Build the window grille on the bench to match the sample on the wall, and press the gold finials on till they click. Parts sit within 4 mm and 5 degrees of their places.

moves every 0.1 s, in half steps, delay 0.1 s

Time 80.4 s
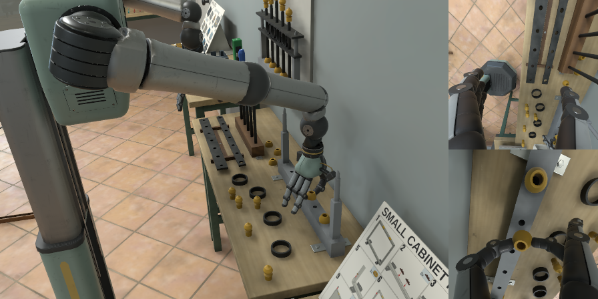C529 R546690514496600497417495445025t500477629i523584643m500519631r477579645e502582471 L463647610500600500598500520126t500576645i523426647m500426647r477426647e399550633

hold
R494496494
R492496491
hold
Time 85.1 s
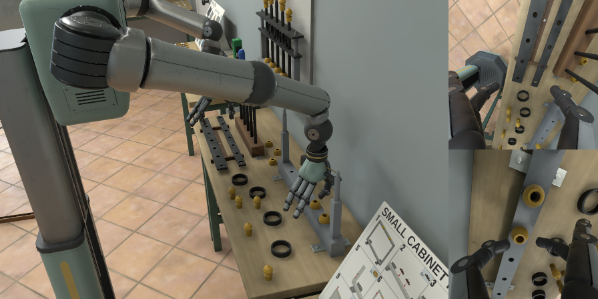C529 R547690508495600497417494445041t500469629i523592638m500528631r477589639e507580463 L479663605498600499593502538086t500556646i523398629m500453647r477398629e419560633

R449466455502500501500i500504497r500509493 L527530487500490500500t500491500m500511487
R435472440i500504497r500506495 L531534487500488500500t500491497m500510490
R433472431i500504496 L534536485500486500500t500491493m500504494
R433472427i500504496 L536536484500486500500t500491490m500503497
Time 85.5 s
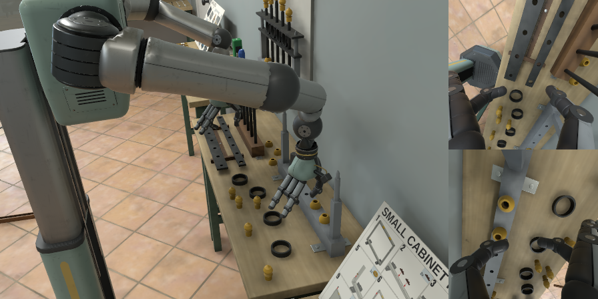C529 R538682498497600497417496445044t500468629i523597634m500529631r477602630e515575440 L485671603498600498589503546062t500547645i523398629m500468633r477398629e427564631

R434470421500500500500 L536538484500488500500t500491488m500501499
R437468420 L538538485500488500500t500490489
R442466417502500501500 L538538487500486500500t500491497m500507498
R447466414 L538536487500486500500t500504504m500501500
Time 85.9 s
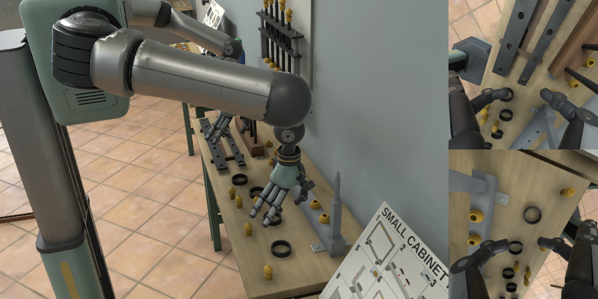C529 R525676481498600498417497445044t500468629i523597634m500530631r477602629e515571418 L494679600497600498584503554047t500535632i523398629m500470630r477398629e437571626

R449466415 L540536485500488500500t500503500m500499500
R449464413500500500500 L542534486500488500500t500499497m500497501
R449464413 L543532488500488500500t500494497i500501501m500508497r500501501
R451466414500500500500e461470417 L543532490500488500500t500500499i500500499m500499500r500500499
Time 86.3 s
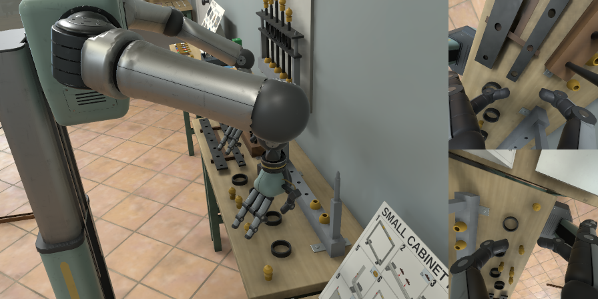C529 R514668462499600499417498445044t500468629i523597634m500530631r477602629e510567396 L503688598497600497578504562045t500534631i523398629m500471630r477398629e446577620

R451466416 L545530491500488500500t500501499m500501500
R451464416500500500500 L545530491500490500500t500500499m500495502
R451464414501500498500i500504496 L547530491500490500500i500496496r500496496
R450466418 L544526493500490500500i500496496r500496496
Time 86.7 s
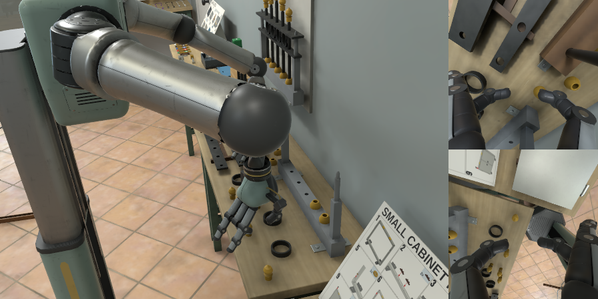C529 R504660443499600499416499445044t500468629i523597634m500530631r477602629e499561377 L514695596496600496572505569042t500533630i523401632m500473630r477401632e456582612

R460472433 L537520495501492498500i500496496r500496496
R472480454500500500500 L528516496503494499500i500496496r500496496
R484490476 L523516499502496501500i500496496r500496496
L521512498500496500500i500496496r500496496
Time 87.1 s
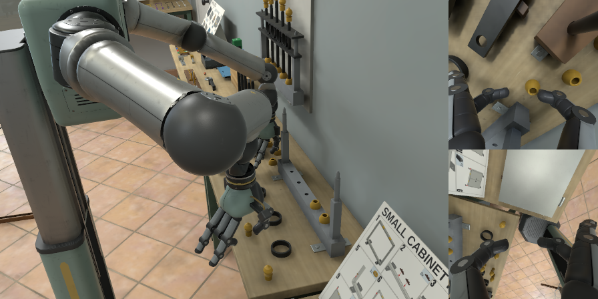C529 R495655429500600500417500445044t500468629i523596635m500530631r477602629e484556362 L522701595496600496568505573043t500532629i523401632m500471631r477401632e464586603

L513506500
hold
hold
Li500496496r500496496
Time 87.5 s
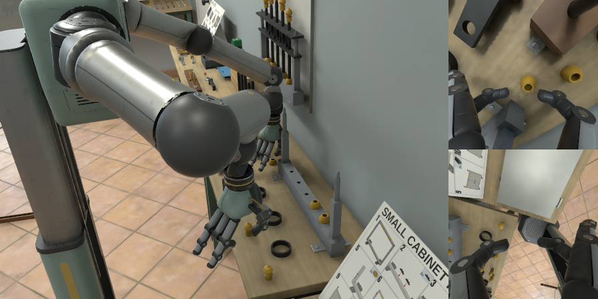C529 R495654428500600500417500445044t500468629i523596635m500530631r477602629e483556361 L526703594496600496566506575043t500531629i523401633m500471631r477401633e467588598

L496498499
R498498499
R500498500 L498500499
R501500503 L497500501i500496496r500496496
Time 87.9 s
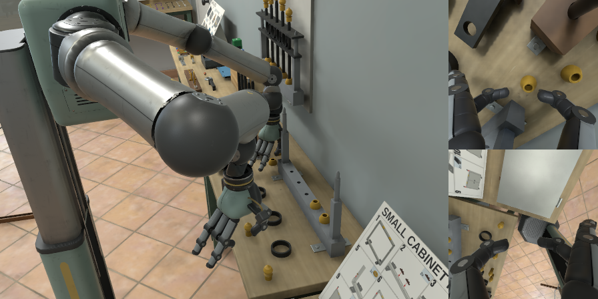C529 R495654428500600500417500445044t500468629i523596635m500530631r477602629e483556361 L525703594496600496566505575043t500531629i523402633m500471631r477402633e467588598

R501500504
hold
hold
L499510504t500498500m500501500
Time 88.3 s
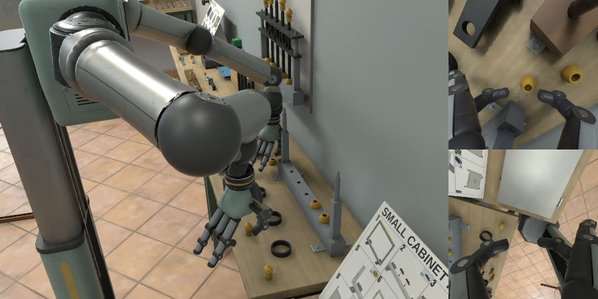C529 R495654428500600500416500445044t500468629i523596635m500530631r477602629e484556362 L525703595496600496566505575043t500531629i523402633m500471631r477402633e467588598

R498498499 L504522508t500494500m500504500
L503528505m500505500
L502526501t500495500m500505500
L498522499t500496500m500505500
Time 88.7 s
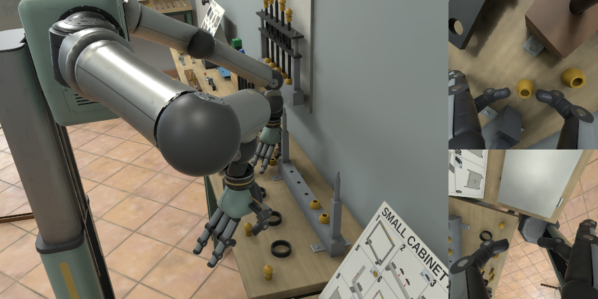C529 R495654428500600500417500445044t500468629i523596635m500530631r477602629e484556362 L526707596496600496566506575037t500528629i523402633m500473631r477402633e470590594

L496512499m500505500
L494508498m500505500
Lt500499501m500505500
Lt500502501m500502499
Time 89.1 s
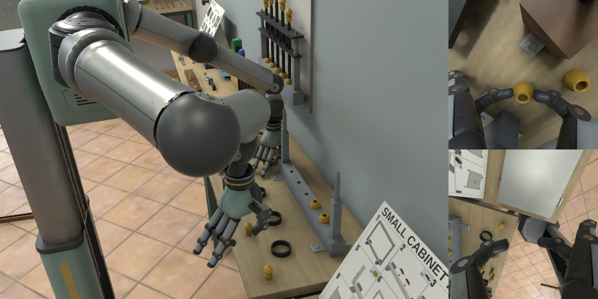C529 R495654428500600500416500445044t500468629i523596635m500530631r477602629e484556362 L527710596497600497566504575028t500524628i523402633m500478631r477402633e471592590

Lt500499500i500497498m500506497r500497498
Lt500497499i500501501m500509495r500501501
Lt500496499i500504503m500510495r500504503
Lt500495500i500507505m500511496r500507505
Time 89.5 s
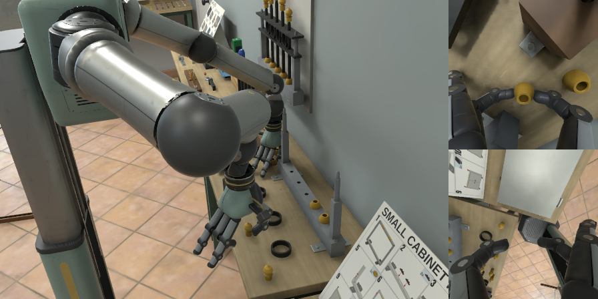C529 R495654428500600500416500445044t500468629i523596635m500530631r477602629e484556362 L527710596497600497566504575025t500524627i523401633m500481629r477401633e471592590

Li500507505r500507505
Lt500494500i500507505r500507505
Lt500494499i500507505r500507505
hold
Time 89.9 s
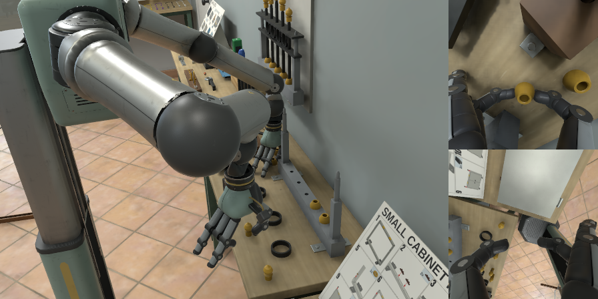C529 R495654428500600500417500445044t500468629i523596635m500530631r477602629e484556362 L527710596497600496566505575025t500524627i523406636m500482630r477406636e471592589

hold
Li500507504r500507504
hold
L494504498
L496490501i500507504r500507504
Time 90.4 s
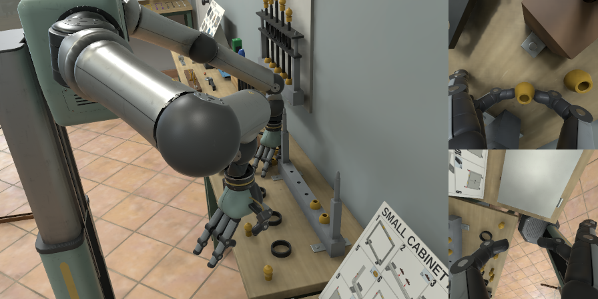C529 R495654428500600500416500445044t500468629i523596635m500530631r477602629e484556362 L527710596496600495566506575025t500524627i523408637m500482630r477408637e472592589

L492472500
L474458490t500493498i500507504r500507504
L453454477i500507504r500507504
L433462460500502500500i500507504r500507504e450476566
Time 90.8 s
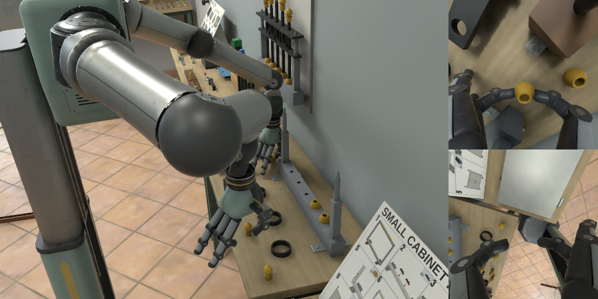C529 R496655428500600500417500445044t500468629i523596635m500530631r477602629e484556361 L525705594496600496566505575025t500524628i523414641m500481630r477414641e467589598

L430472443500504500500
L451472422498506499500
L480466408498508499500
L500464404499508502500
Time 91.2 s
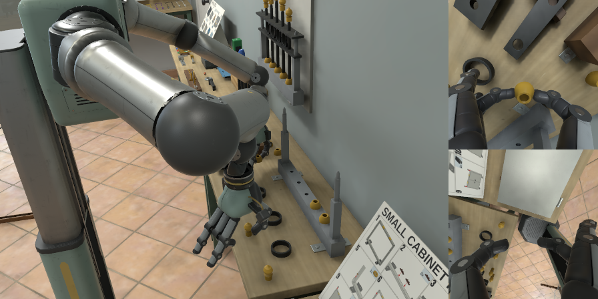C529 R495654428500600500416500445044t500468629i523596635m500530631r477602629e484556361 L512698582497600496568505573024t500524628i523421645m500481630r477421645e457585610

L511464403499508502500
L520464408500508500500
L532464418500508500500
L557470438499506502500
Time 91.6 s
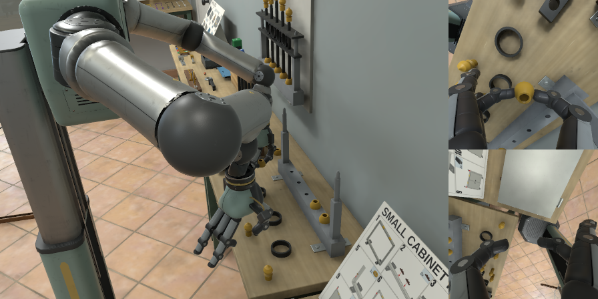C529 R496654428500600500416500445044t500468629i523596635m500530631r477602629e484556362 L514690562497600497573505569024t500524628i523421645m500481630r477421645e464586604

L580482464499504502500
L593500485500504500500
L589516498
L570520505
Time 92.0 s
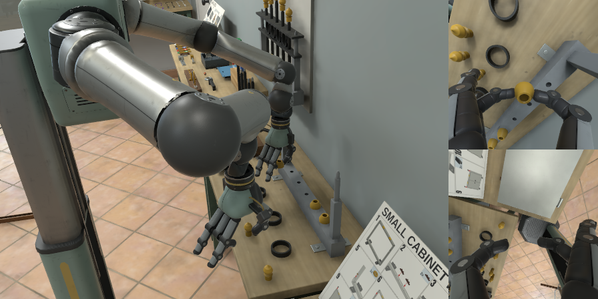C529 R496654428500600500417500445044t500468629i523596635m500530631r477602629e484556362 L531687553495600497575506566024t500523628i523421645m500481630r477421645e477584589

L543518509
L519512508
hold
hold
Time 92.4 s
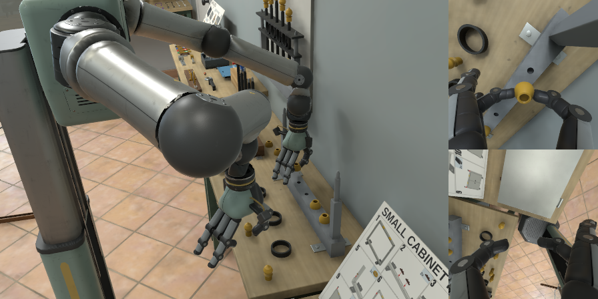C529 R496654428500600500417500445044t500468629i523596635m500530631r477602629e484556361 L542691554495600497575506565024t500524628i523421645m500481630r477421645e483584576

hold
hold
L498498499
L493502508
